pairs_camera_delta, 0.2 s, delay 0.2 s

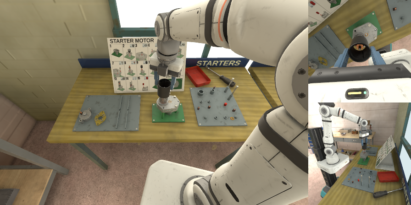R 43 -77 562, 0 62 79, 91 33 -26, 56. Camera 605, 0 -61 -79

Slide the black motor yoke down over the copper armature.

position x=+0 y=+27 z=+34 grip=-11
